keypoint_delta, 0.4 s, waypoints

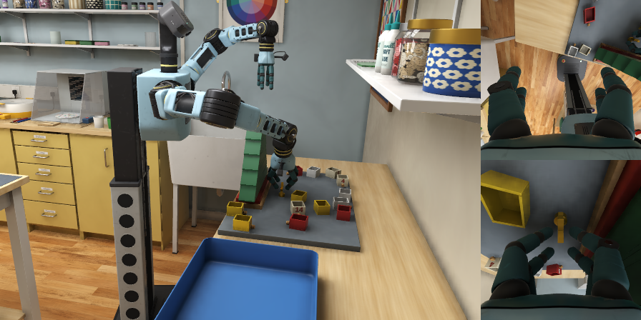R 163 478 1279, 8 93 36, -98 0 21, 22, tips 18 -19 131, 19 20 131, -19 19 131, -19 -19 131. L 106 171 1611, 0 100 0, 5 0 -100, 112, tips 19 66 131, 19 -66 131, -19 -66 131, -19 66 131. Base. Camera 1417, 1 30 95, 100 -2 0

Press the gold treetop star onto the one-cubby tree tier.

R500511501505501498496501500t500500500i500500500m500500500r500500500 L500500500 B500500500
